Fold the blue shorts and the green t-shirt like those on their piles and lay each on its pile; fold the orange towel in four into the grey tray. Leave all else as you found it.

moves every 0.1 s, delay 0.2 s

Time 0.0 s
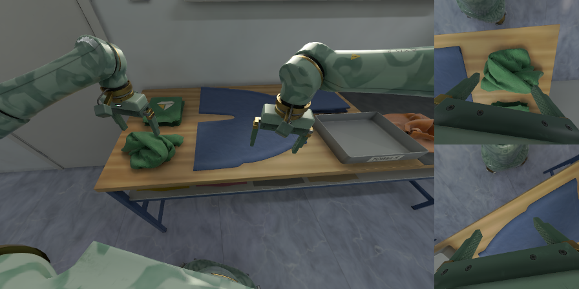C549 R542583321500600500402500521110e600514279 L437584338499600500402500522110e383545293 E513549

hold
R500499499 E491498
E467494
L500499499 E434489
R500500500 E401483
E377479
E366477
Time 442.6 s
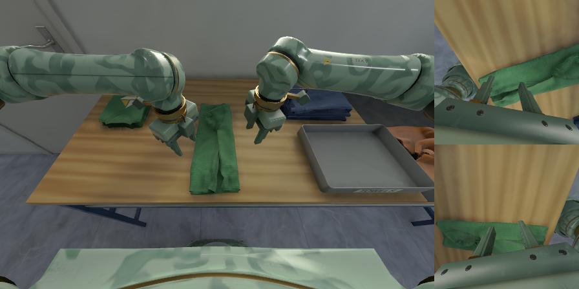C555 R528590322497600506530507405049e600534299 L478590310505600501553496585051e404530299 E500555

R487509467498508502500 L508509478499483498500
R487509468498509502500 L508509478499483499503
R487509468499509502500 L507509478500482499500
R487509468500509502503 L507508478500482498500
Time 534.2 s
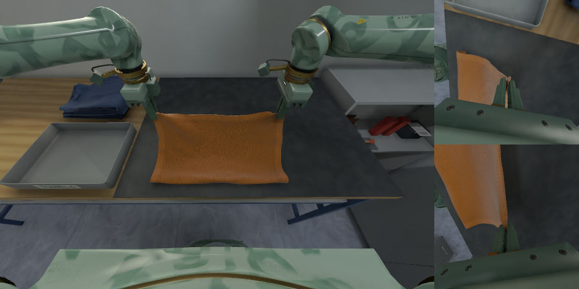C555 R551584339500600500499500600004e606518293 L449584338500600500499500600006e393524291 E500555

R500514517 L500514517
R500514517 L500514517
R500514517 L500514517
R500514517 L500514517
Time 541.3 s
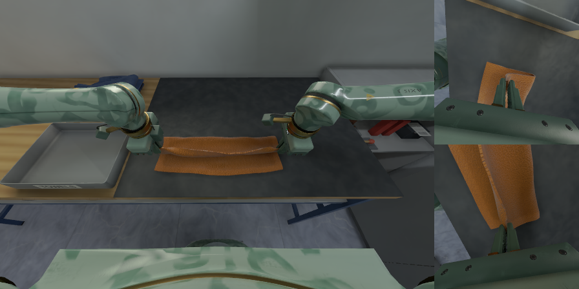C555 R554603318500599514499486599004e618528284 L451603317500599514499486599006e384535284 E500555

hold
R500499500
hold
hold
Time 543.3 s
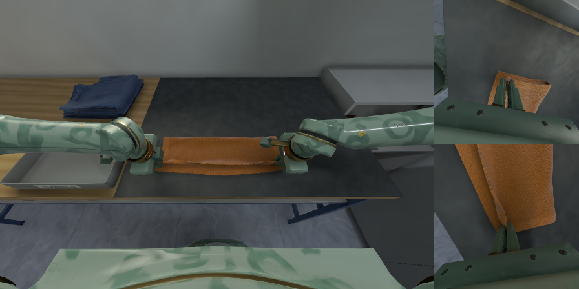C555 R554614312500597524499476597004e620534284 L450614310500597524499476597006e382542281 E500555

R500499498499500500510 L500500498499500500504
R500499495498500500517 L500500495497500500515
R500499494497500500500 L500499494497500500500
R500499494496500500510 L500499494497500500510
R500500495496500500500 L500499494496500500500
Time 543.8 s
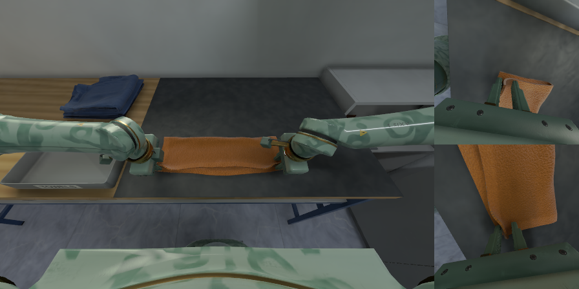C555 R554614311500598522499478598021e620534283 L450614308500598522499478598021e382542281 E500555

R500500494496500500511 L500499495496500500511
R500499494497500500500 L500499495497500500500
R500496494497500500500 L500497494496500500503
R500482495496500500500 L500482495496500500500
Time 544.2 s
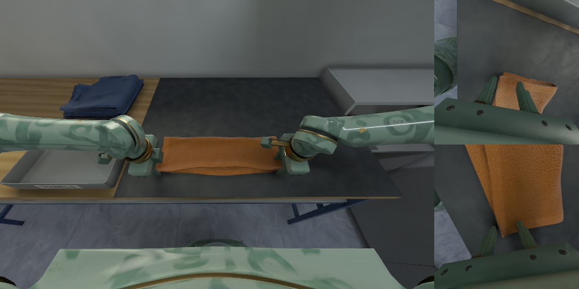C555 R554614309500599516499484599042e620533283 L450613306500599517499483599042e382541281 E500555

R500467497495501500504 L500467498496501500500
R501467503496506501500 L501467502497506501500
R502475510498511501500 L503474506497512501500
R503479514498514501500 L504479509498515501500
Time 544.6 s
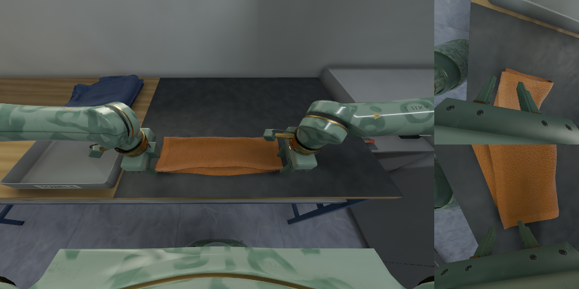C555 R554604307500599511501489599046e620530282 L450604305500599511500489599045e382537281 E500555

R502479515498514501500 L504480510498515501503
R502480514498515501500 L503480510498515501500
R502480514498515501504 L503479509499514501500
R502479515499514501500 L503479509499514502500
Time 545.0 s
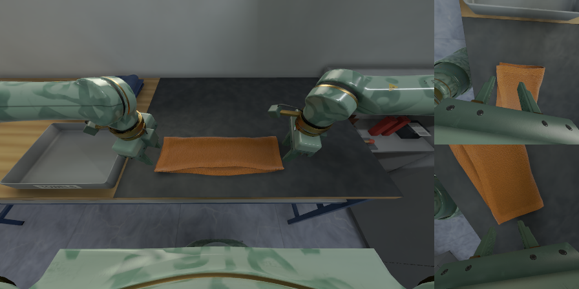C555 R555595313500600508521493598046e621526282 L452595309500600508521492597048e383531283 E500555

R502481513499513500500 L503481509498513501500
R501488508499509500500 L502488506499509501500
L500495502500503500503
L500499499
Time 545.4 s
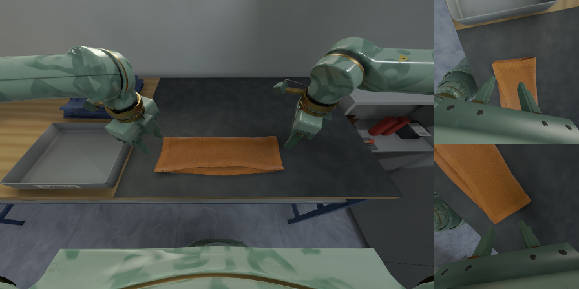C555 R555587319500600505540495591050e619522282 L453587313500600505540495592048e385527284 E500555

L500500499500500500500
hold
L500500500500500500503
hold
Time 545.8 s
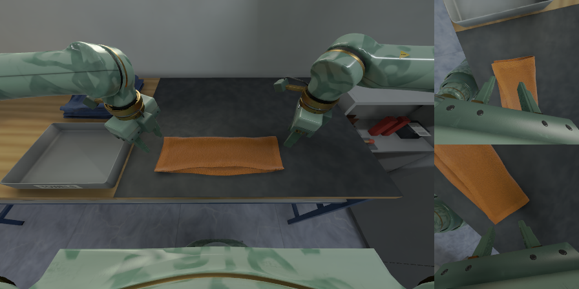C555 R555587319500600505541495591050e619522283 L453587313500600505541495591048e385526285 E500555

R500499499
hold
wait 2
B501504500
B502516501
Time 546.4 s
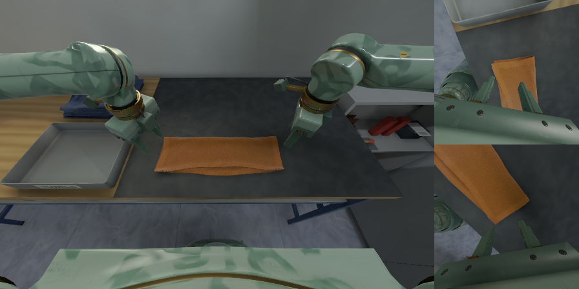C555 R555587319500600505541495591050e619522283 L453587313500600505541495591051e385527285 E500555

B503529502
B504537502
B504534502
B503522501
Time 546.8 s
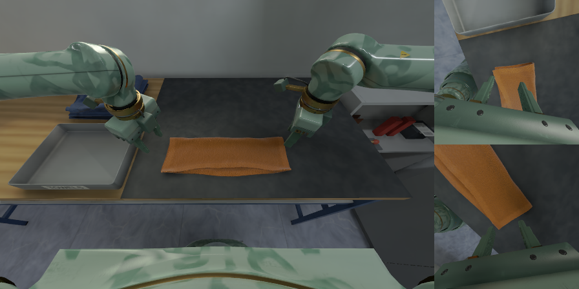C555 R555587319500600505541495591050e621522282 L453587313500600505541495591051e387526285 E500555

hold
hold
hold
R499499500
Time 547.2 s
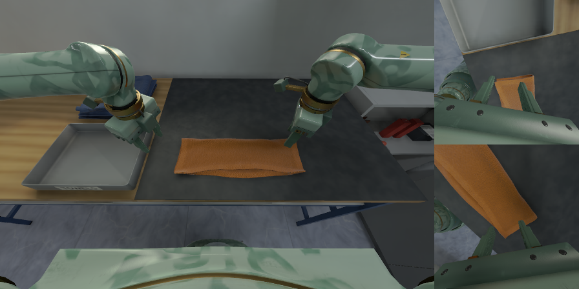C555 R555587319500600505541495591050e619522283 L453587313500600505541495591051e385527285 E500555

hold
hold
L501499499
hold
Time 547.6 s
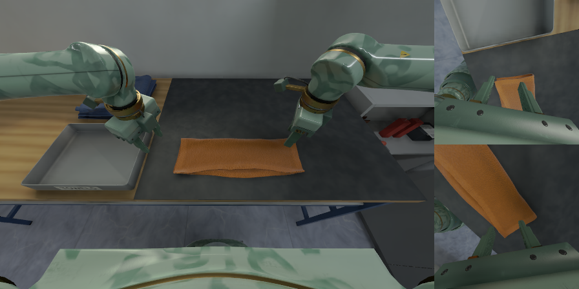C555 R555587319500600505541495591050e619522283 L453587313500600505541495591051e386527285 E500555

hold
R505501500500504500500 L514504500500507500503
R510502500499508500503 L530508501500514500508
R514503500499509501500 L537510501499517501500
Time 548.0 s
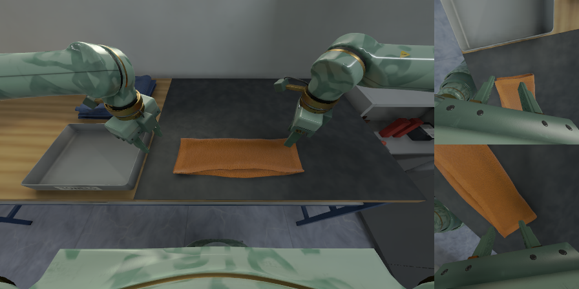C555 R556587319500600505542495591050e619522283 L454587313500600505542495591052e386526285 E500555

R513502501499509501500 L535510501499517501504
R512502500499509500500 L534510501500517500500
R511502500499509500500 L535510501500517500505
R512502501500509501500 L535509501499517500500
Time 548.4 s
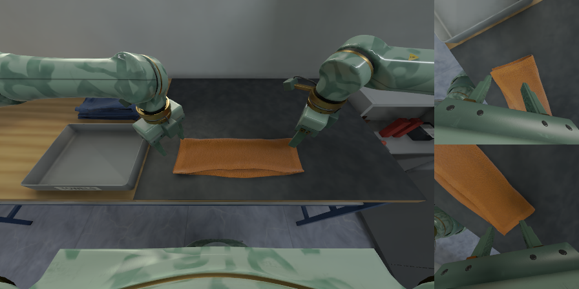C555 R561588320500600504554497584053e622523280 L468591314500600504563497577063e396529294 E500555

R513502501500509501503 L535509501499517500504
R512502500499509500500 L535510501500517500500
R512502500499509500500 L535510501500517500504
R512502500499509500500 L535510501500516499500
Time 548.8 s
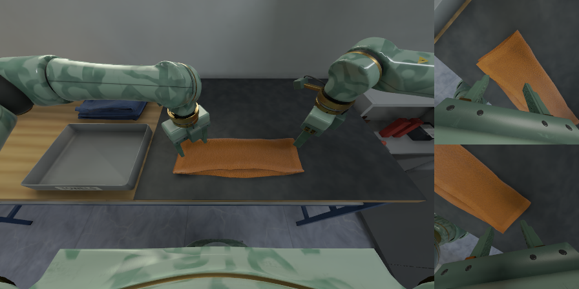C555 R566589320499600503565498576056e625525276 L483596315500600502581499559072e410533302 E500555

R512502500499509500503 L535510501500516499505
R512502500499509501500 L535509501500517500500
R512502500499509501500 L534509501500517500504
R512502500499509500500 L534510501500517500500
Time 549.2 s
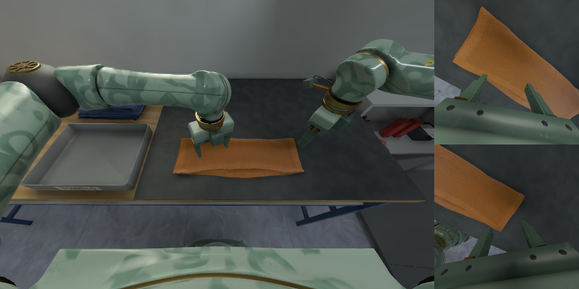C555 R571590320499600501574500567059e627526274 L499600316500600502593499537081e425538306 E500555

R512502501500510500500 L534510501499517500505
R512502501500510500500 L535510501499517500500
R511502500499509501503 L533510501500515500500
R505502500499510501500 L520512501501510499500
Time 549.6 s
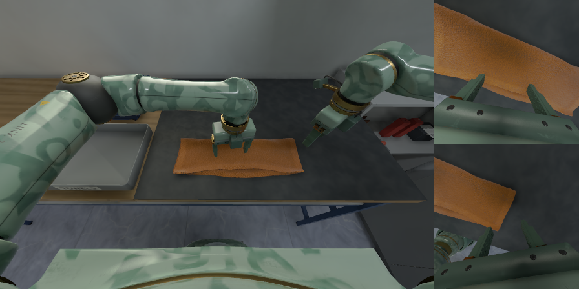C555 R577591321499600501583501555059e629527270 L513605316500600500599500512090e440544308 E500555

R499503500500511501500 L507513501
R495503500500511500500 L499514500
R495503499499511500500 L499513500
R496503499499512501500 L500513500
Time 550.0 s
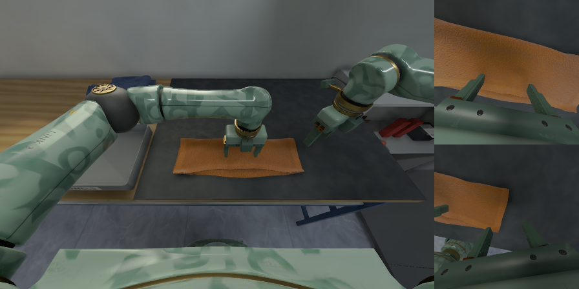C555 R578593321497600500591502542062e630529269 L521610317500600500600500500090e449549307 E500555

R497503500500512501500 L500512499
R497503500500510501500 L499508497
R497502499500507500500 L499503495
R498501499500504500500 L499501495
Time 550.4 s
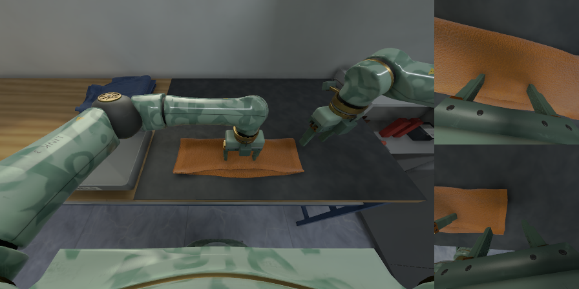C555 R577594321496600500597504526062e629530270 L521616317500600500600500500090e449553306 E500555

hold
L500501498
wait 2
R499500500500503500500 L500501495
R498501500500506500500 L500501493
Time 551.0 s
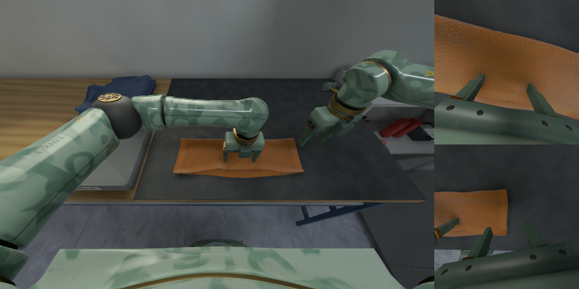C555 R576595321496600500598504521062e629530270 L520616316500600501600500500090e449553306 E500555

R497502499500507501500 L500501491
R497502499500507501500 L500501491
R498501499499507500500 L500501491
R498501499499507500500 L499501491
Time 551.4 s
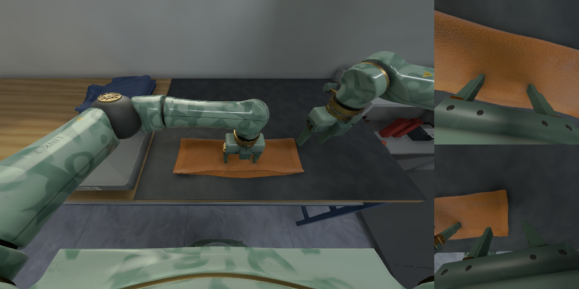C555 R575595321496600500599504514062e629531270 L521616314500600501600500500090e449553306 E500555

R498502500500507501500 L499501491
R498502500500506501500 L500499491
R497502499500504500500 L500493493
R496502499 L500486496
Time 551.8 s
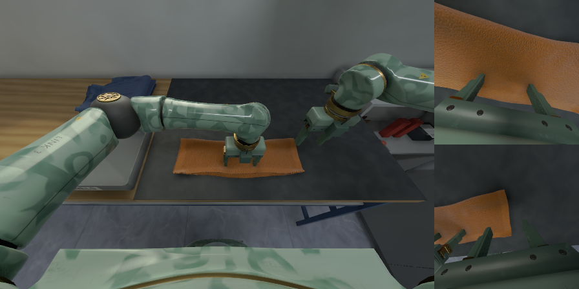C555 R575596321495600500600505504062e629532271 L520616311500600501600500500090e448553306 E500555

R496502500 L499482499
R497502500 L496480500499499500495
R498503500 L481480501499493501500
R498503499 L464480504500487501496
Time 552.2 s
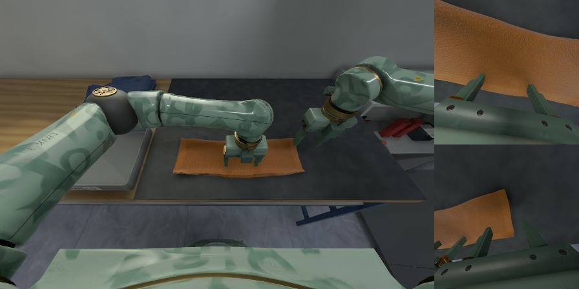C555 R573597321495600500600505500062e628532272 L521611309500600501600500500090e448549307 E500555

R498503499 L454481505500484500500
R498502499 L453481504500483500496
R498503500 L453481504500483500500e454484495
R498503500e499498502 L454481505499483501495e455485492
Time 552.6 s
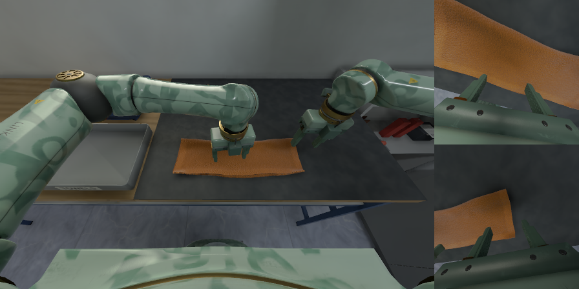C555 R572599321495600500600505500062e628533272 L508603311500600500599500516081e436542308 E500555

R498503499 L453481505499483501500
R498502499 L453480505500483501496
R499503499 L453480504500483501500
R499503500 L454481505499483500496
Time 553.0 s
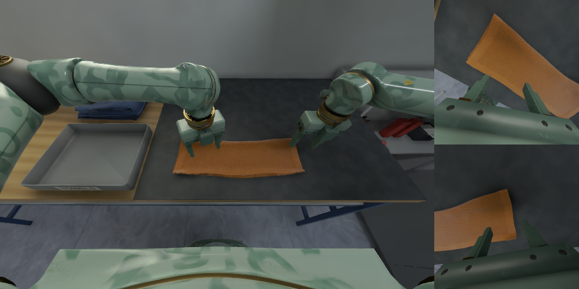C555 R572600321495600500600505500062e628532273 L488594313500600500592500540072e416535304 E500555

R498503500 L454481505499483500500
R498503500 L453481505500483501496
R498503499 L453480505500483501500
R499502499 L456482504500484501500
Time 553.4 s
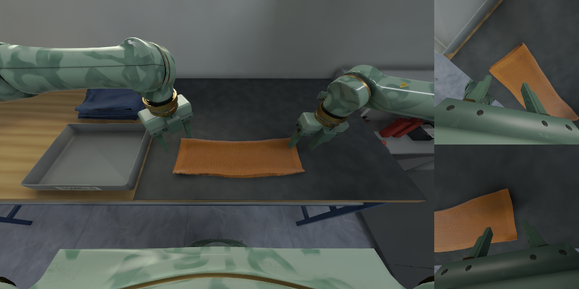C555 R571602321495600500600505500062e627533273 L469586315501600500579499562064e398528295 E500555

R499501499 L472489502500490501500
L490496501
R500500500
L500499500
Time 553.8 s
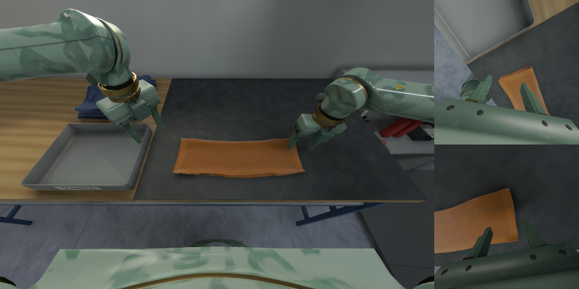C555 R571603321495600500600505500062e627534274 L452579316500600501564499577060e387524285 E500555

R500500500
R501506500
R502514501
R503517501 L501500500
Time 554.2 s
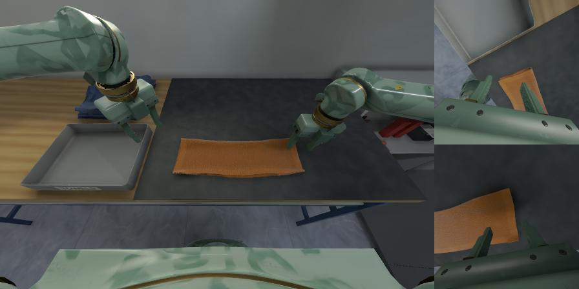C555 R570603321495600500600505500062e627534274 L452579316500600500564500577060e386524285 E500555

R502517501
R501516501
R500515500
R500515500
